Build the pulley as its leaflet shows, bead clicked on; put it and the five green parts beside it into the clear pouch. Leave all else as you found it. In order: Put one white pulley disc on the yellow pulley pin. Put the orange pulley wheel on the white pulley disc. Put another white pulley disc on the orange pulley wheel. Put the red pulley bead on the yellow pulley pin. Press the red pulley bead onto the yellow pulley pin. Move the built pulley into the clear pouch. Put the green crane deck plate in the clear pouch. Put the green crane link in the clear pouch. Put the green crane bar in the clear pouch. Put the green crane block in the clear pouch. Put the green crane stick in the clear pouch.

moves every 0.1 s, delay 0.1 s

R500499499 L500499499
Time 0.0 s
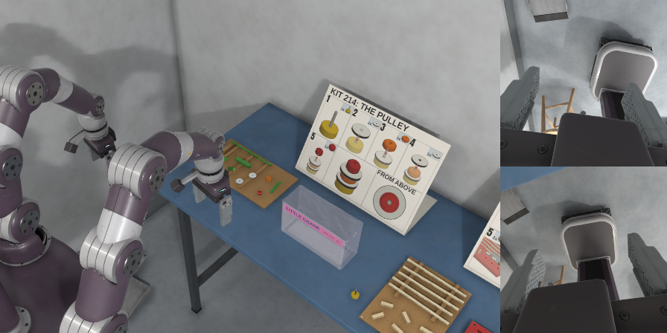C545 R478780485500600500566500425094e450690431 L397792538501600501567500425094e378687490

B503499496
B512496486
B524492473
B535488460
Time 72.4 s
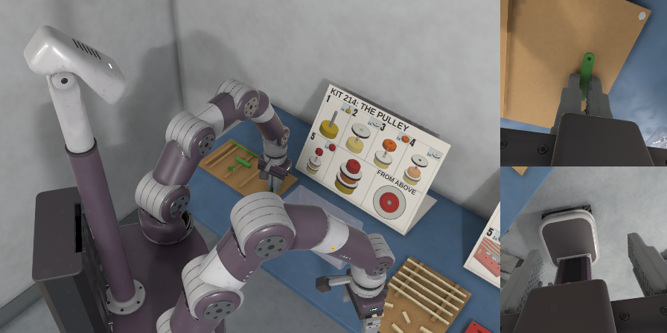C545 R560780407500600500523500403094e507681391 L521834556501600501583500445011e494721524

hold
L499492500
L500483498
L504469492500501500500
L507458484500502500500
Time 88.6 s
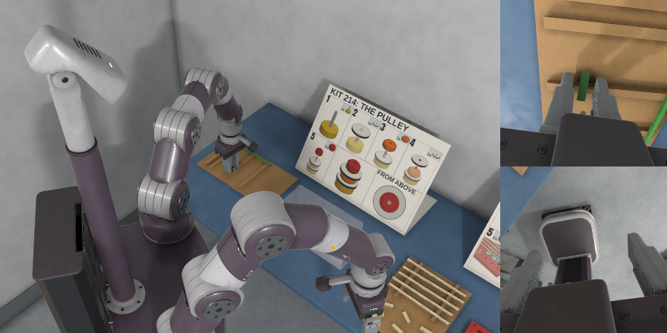C545 R560780407500600500523500403094e507681391 L486831576500600500572500569024e472719536

L499498499500500500477
hold
hold
hold
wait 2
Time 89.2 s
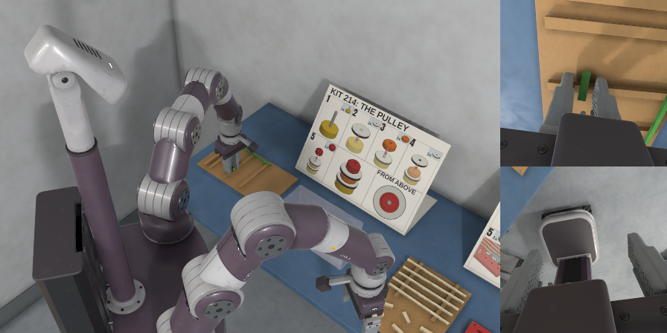C545 R560780407500600500523500403094e507681391 L486831576500600500572501569008e472719536

hold
hold
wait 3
L500491499
L502482497500501500500
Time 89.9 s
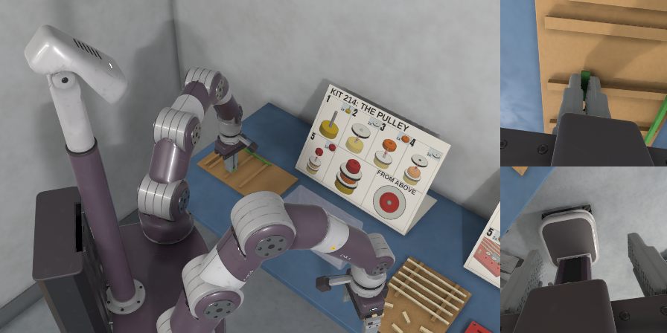C545 R560780407500600500523500403094e507681391 L486830576500600500572500569008e472718535

L508478488500507500500
L515478479500513500500
L524478470500518500500
L529478464499521500500
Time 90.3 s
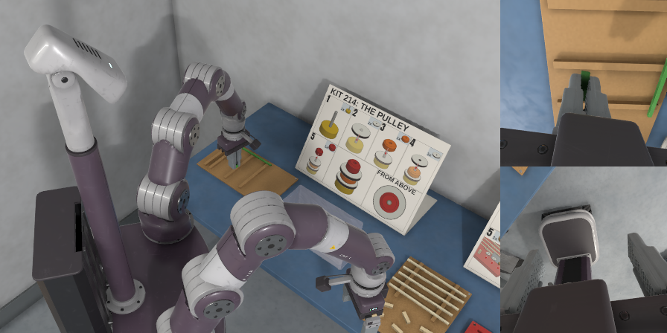C545 R560780407500600500523500403094e507681391 L493821568499600501583500555008e475709527

L531478461499523500500
L531478460499523499500
L531478461499523499500
L531479461498523500500
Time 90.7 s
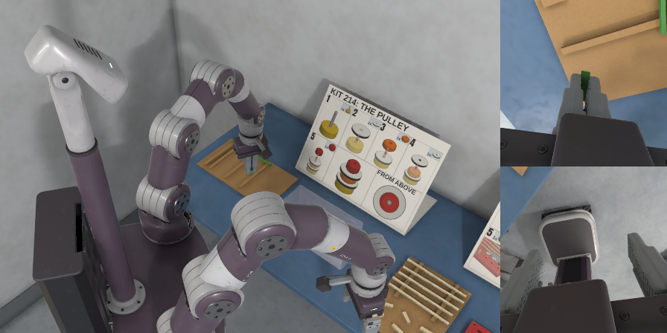C545 R560780407500600500523500403094e507681391 L505812553500600501596500527008e481700515

L531479461498523500500
L531478461499524499500
L531478460499524499500
L532479461499524500500
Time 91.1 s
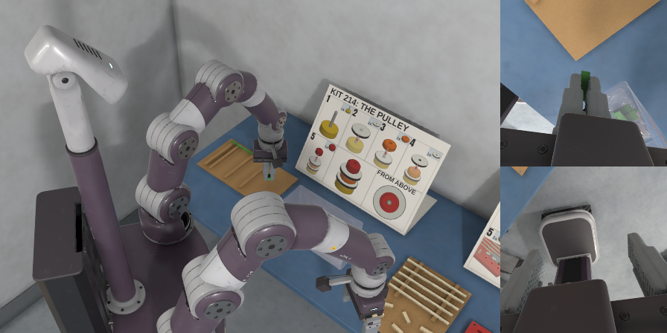C545 R560780407500600500523500403094e507681391 L519803537500600501600500492008e485694503

L531483461499524500500
L531487461499523500500
L532491461499522500500
L533498460498522499500
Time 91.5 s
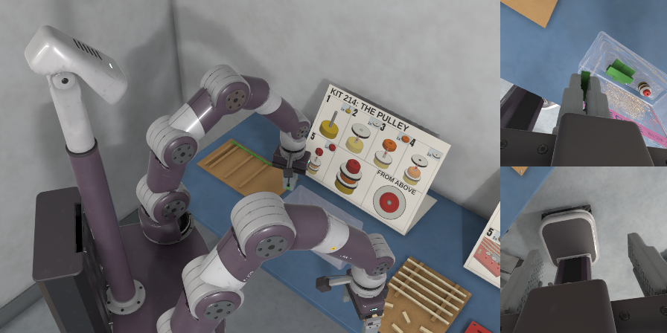C545 R560780407500600500523500403094e507681391 L534796520499600501590501457008e490692493

L529512464498520499500
L523526471499516499500
L514540483500509499500
L505549493
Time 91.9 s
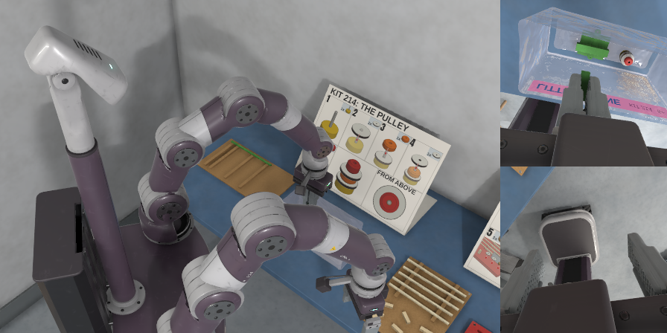C545 R560780407500600500523500403094e507681391 L546807505499600500576501434008e501700490

L500549498
L499544500
L499533500
L499520499500500499510
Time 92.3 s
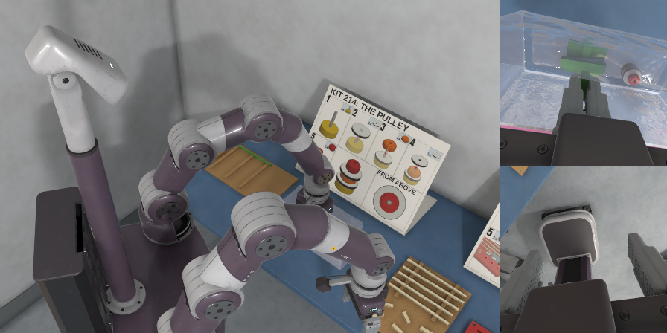C545 R560780407500600500523500403094e507681391 L546825505499600500575501434008e509712492

L499509499
hold
hold
L499499500
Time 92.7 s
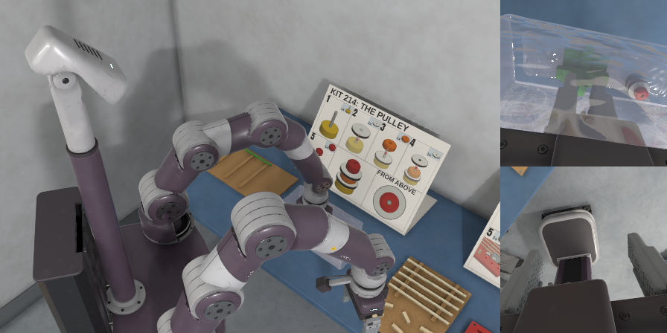C545 R560780407500600500523500403094e507681391 L546829505500600500575500434018e509713492

hold
hold
L499491500
L499481500
L499468500
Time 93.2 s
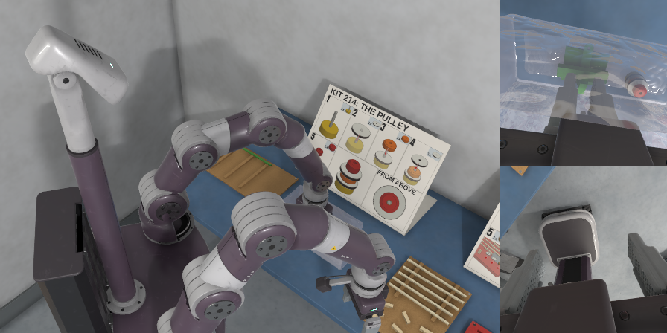C545 R560780407500600500523500403094e507681391 L546823505500600500575500434018e508711492

L499457501
L497453508
L493455516500498501504
L490464524500489501500
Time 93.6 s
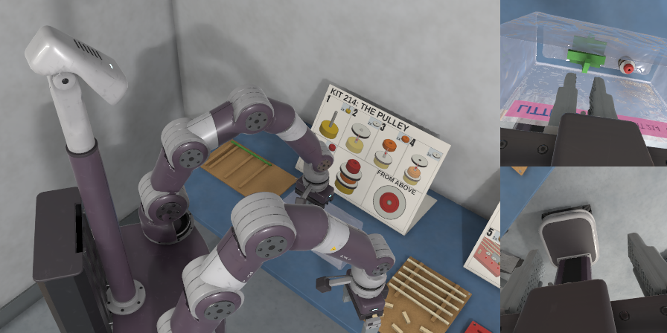C545 R560780407500600500523500403094e507681391 L544803510500600500578500437022e499699491

L487475532500478501500
L484487540500473501500
L482495546500472500500
L481500548500473500500
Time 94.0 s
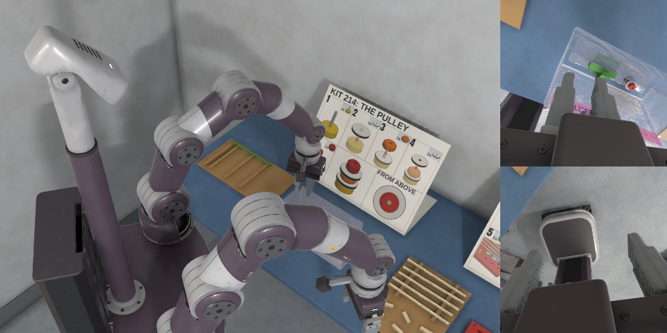C545 R560780407500600500523500403094e507681391 L538799526500600499594500467022e493696498

L481503547501474501500
L481506547501474501500
L481510547501473500500
L481513546501472500500
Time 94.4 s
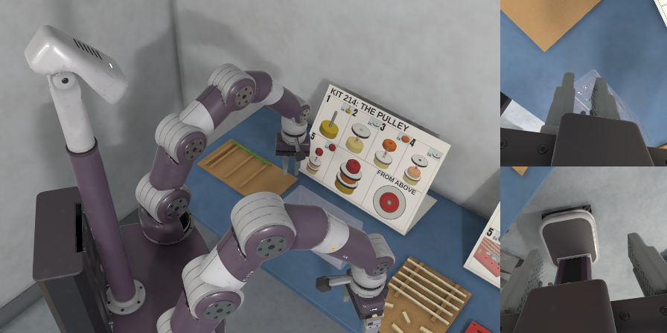C545 R560780407500600500523500403094e507681391 L530801546500600499600500507022e490700510

L481514545501472500500
L482516545501473500500
L482517545502473501500
L482517544502473501500
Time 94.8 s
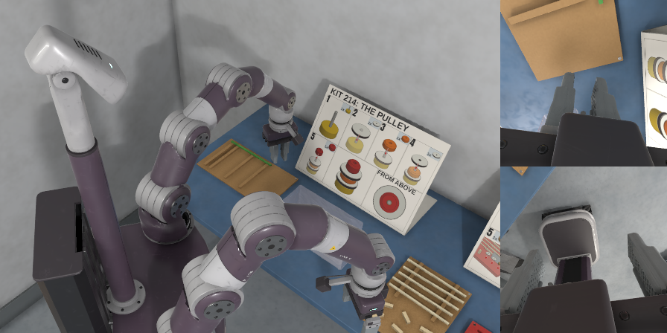C545 R560780407500600500523500403094e507681391 L522808567500600499588501547022e488709523

L483517543501474500500
L485517536501478500500
L488517527502483500500
L493517515502491500500
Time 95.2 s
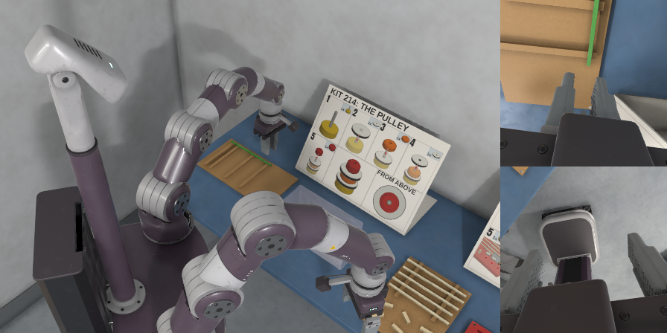C545 R560780407500600500523500403094e507681391 L515817583500600499567501574022e486720533

L497516505
L499509501
hold
L499499499
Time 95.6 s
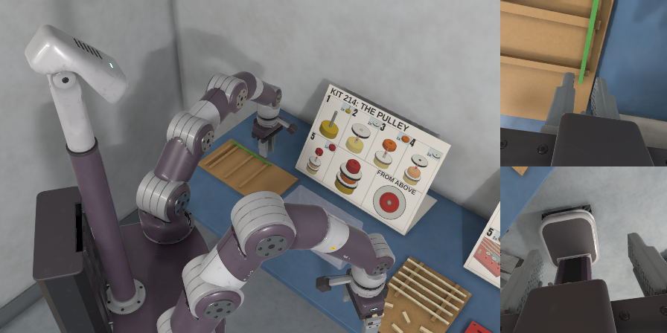C545 R560780407500600500523500403094e507681391 L515821584499600500567500575022e486724535

hold
hold
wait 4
L499503498
L499510497
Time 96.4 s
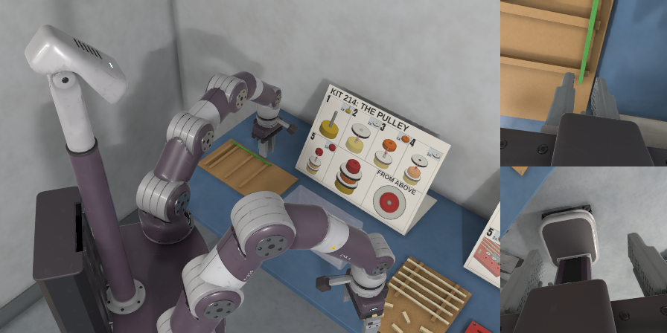C545 R560780407500600500523500403094e507681391 L515821584500600500567500575022e486724535

L499517497
L499521498
L499517499
L499510499
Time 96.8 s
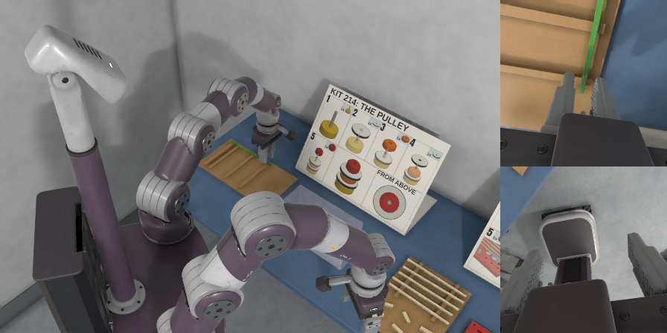C545 R560780407500600500523500403094e507681391 L514829583499600500567501575022e487730536

L499504499
hold
hold
L499498499500500500478
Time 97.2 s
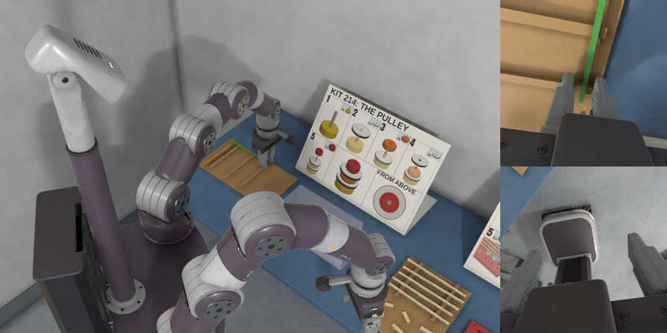C545 R560780407500600500523500403094e507681391 L514831583500600500567500575022e487731536

hold
hold
hold
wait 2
L500491498
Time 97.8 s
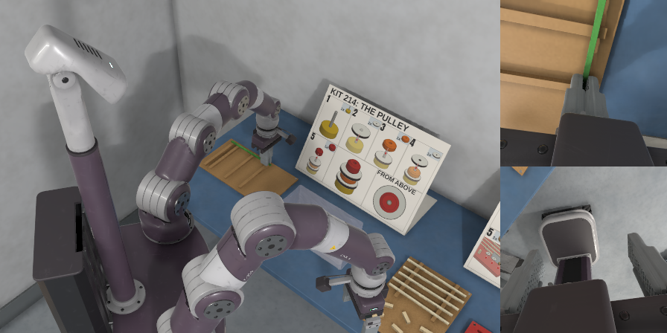C545 R560780407500600500523500403094e507681391 L514831584499600500567500575005e487730536

L501483496
L506473488
L511466479
L515463471
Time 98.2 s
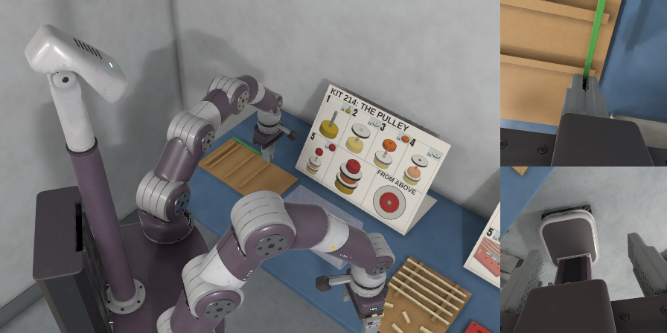C545 R560780407500600500523500403094e507681391 L518819577500600501567500575005e488721532

L517464467
L519466465
L520469464
L521472462
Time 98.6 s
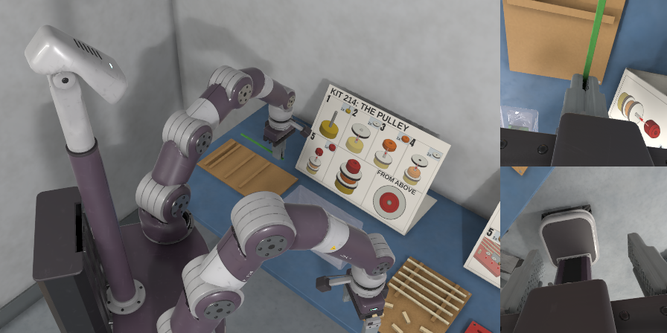C545 R560780407500600500523500403094e507681391 L526806564500600501567500575005e490708520

L522476460
L523482458
L523487456
L524492455
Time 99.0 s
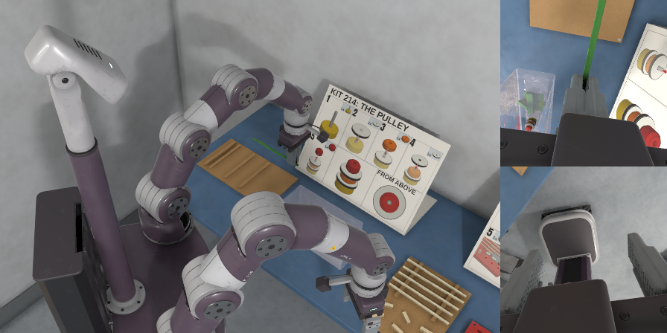C545 R560780407500600500523500403094e507681391 L536798546500600501567500575005e493701509

L525496455
L525498455
L524499455
L524499455
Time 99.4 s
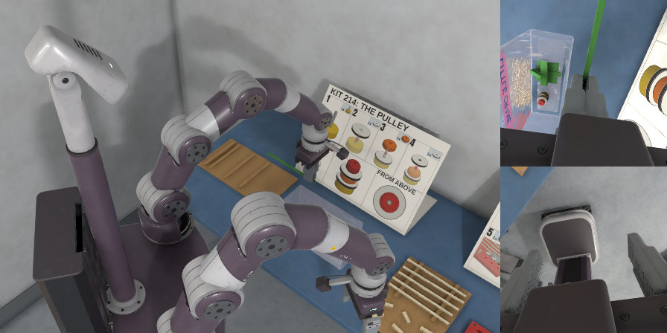C545 R560780407500600500523500403094e507681391 L548797527499600500567500575005e499700499

L525499455500499499500
L525500455
L525500455
L524500456
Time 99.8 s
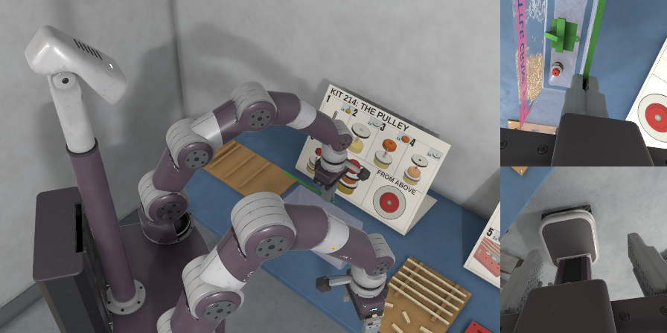C545 R560780407500600500523500403094e507681391 L559797508500600501566500575005e504701490

L521502460499500499500
L515509471495500495500
L508519483491500491500
L503524493489500488500
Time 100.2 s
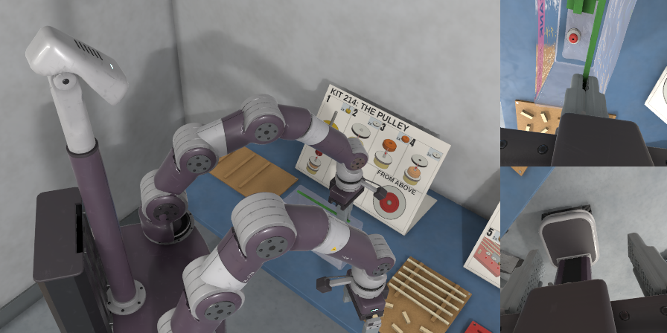C545 R560780407500600500523500403094e507681391 L566803494508599492566501575005e508704486

L499527499488500486500
L498527501488500486500
L498525502489499487500
L498520502493499491500
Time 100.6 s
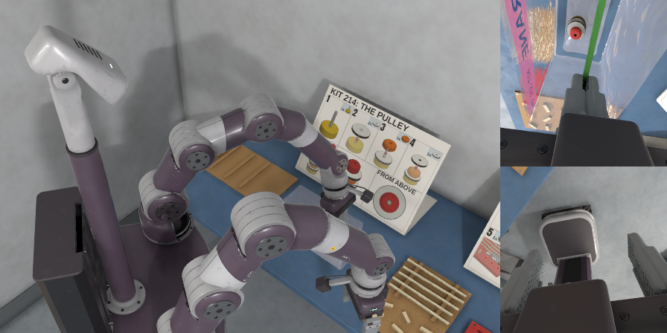C545 R560780407500600500523500403094e507681391 L566814494525594477566501575005e507709492

L497514502497500496510
L498507501
hold
L499499500
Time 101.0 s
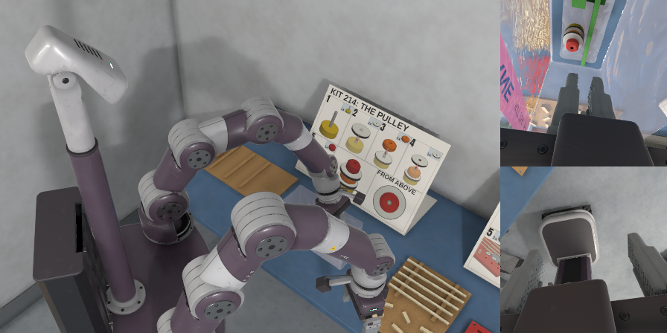C545 R560780407500600500523500403094e507681391 L566818495528593475566500575015e507712494

hold
hold
L497492501
L495483504
L491470508
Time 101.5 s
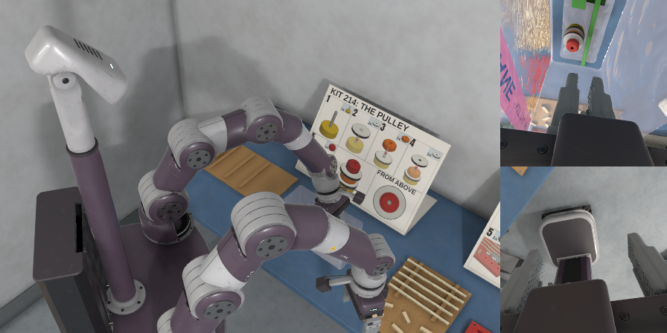C545 R560780407500600500523500403094e507681391 L565816496528593475566500575015e505709494

L487461509500500500540
L486460508501500501540
L486465505502500502540
L486474500505500507539
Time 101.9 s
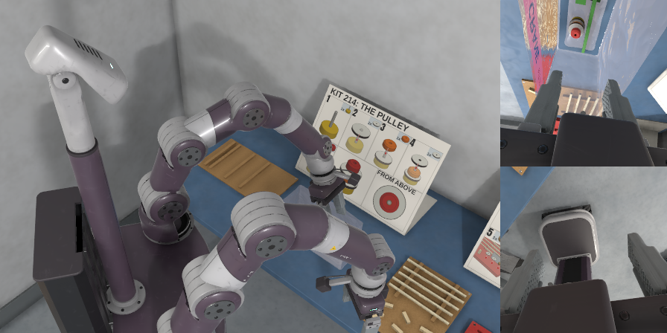C545 R560780407500600500523500403094e507681391 L560800499528593476566499575069e496698493

L487482498509501512500
L487487496511501514500
L487490495512500513500
L488491494512500512500
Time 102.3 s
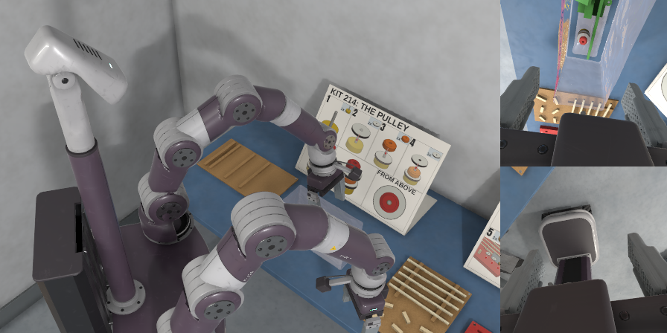C545 R560780407500600500523500403094e507681391 L553792498510599491566500575094e495693487

L489492495510500511500
L493496497
L498499499502500502500
hold
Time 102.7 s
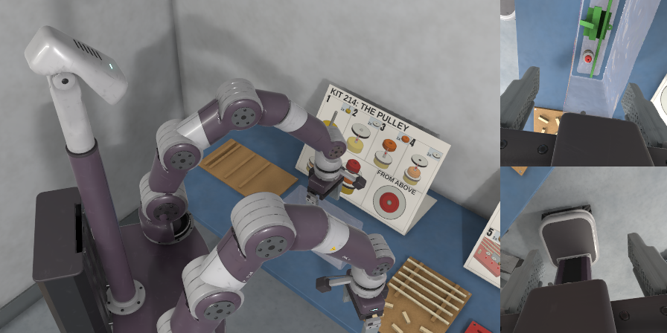C545 R560780407500600500523500403094e507681391 L551790497500600500566500575094e496692483

hold
hold
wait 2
L498500500
hold
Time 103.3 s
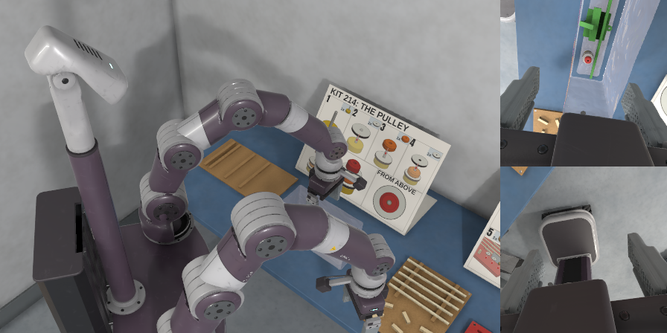C545 R560780407500600500523500403094e507681391 L551790497500600500566500575094e496693483

L499499500
hold
hold
hold
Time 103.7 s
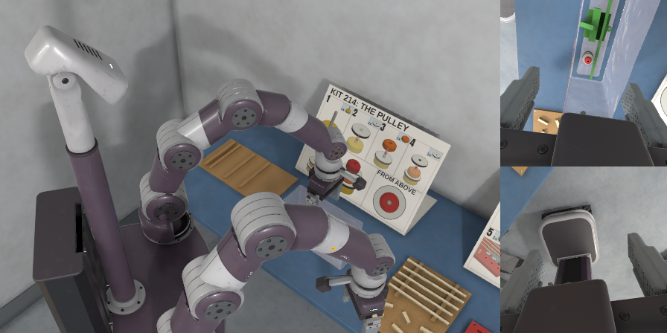C545 R560780407500600500523500403094e507681391 L551790497500600500566500575094e496693483

hold
hold
hold
hold
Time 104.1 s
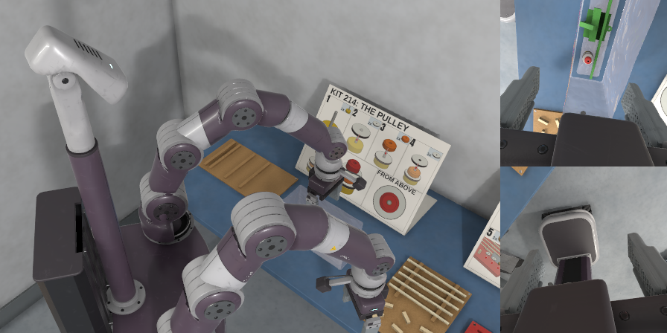C545 R560780407500600500523500403094e507681391 L551790497500600500566500575094e496693483

done
